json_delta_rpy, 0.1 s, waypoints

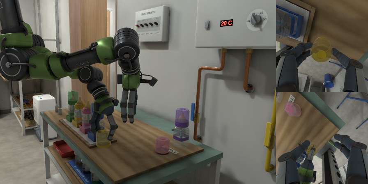R 404 -452 193, 0 0 -100, -72 -70 0, 64, tips 0 -41 145, 12 40 147, -12 39 146. L 373 -313 83, 0 0 -100, 28 -96 0, 48, tips 0 32 145, 12 -33 147, -12 -33 146. Base. Camera 11 -1039 400, 57 80 -18, 81 -58 2

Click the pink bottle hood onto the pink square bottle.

{"right": {"position": {"x": 67.6, "y": 6.4, "z": -10.1}, "rotation": {"roll": 0.1, "pitch": 0.1, "yaw": 4.5}, "thumb": {"thumb_x": 0.0, "thumb_y": -0.7, "thumb_z": 0.0}, "index": {"index_x": 0.0, "index_y": 0.6, "index_z": 0.0}, "middle": {"middle_x": 0.0, "middle_y": 0.6, "middle_z": 0.0}}, "left": {"position": {"x": 0.2, "y": 1.0, "z": 69.5}, "rotation": {"roll": -0.4, "pitch": 0.2, "yaw": -0.4}, "grip": 0.27, "thumb": {"thumb_x": 0.0, "thumb_y": -6.2, "thumb_z": -1.4}, "index": {"index_x": 0.0, "index_y": 6.7, "index_z": -0.9}, "middle": {"middle_x": 0.0, "middle_y": 6.8, "middle_z": -0.8}}, "base": {"forward": -0.1, "left": 0.3, "turn_left": 0.0}}
